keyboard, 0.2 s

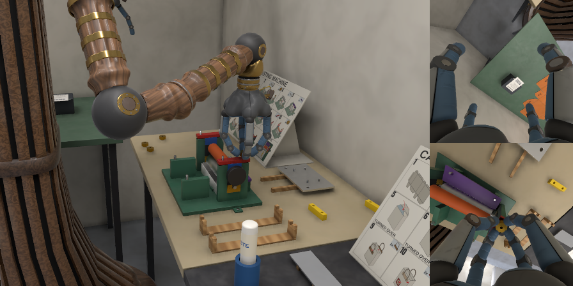R 93 445 1127, 0 100 0, 8 0 -100, 21, tips 0 -20 179, 21 0 178, 0 20 179, -20 0 178. L -468 222 1949, 0 100 0, 31 0 -95, 195, tips 0 110 179, 110 0 179, 0 -110 179, -110 0 179. Base. Camera 605, 1 35 94, 100 -2 0

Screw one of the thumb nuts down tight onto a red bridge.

R> e23 x14 thumb 0 -8 4 index 9 0 5 middle 0 10 5 ring -8 1 4
